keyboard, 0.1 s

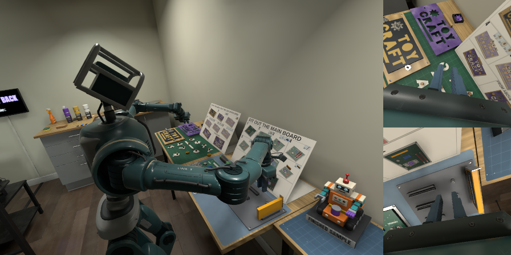R 234 555 622, -1 100 -1, 29 -1 -96, 21. L -103 456 1315, 21 75 63, 95 0 -31, 18. Base. Camera 643, -5 36 93, 99 13 0

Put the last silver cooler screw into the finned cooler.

R> d4 f7 s5 q1
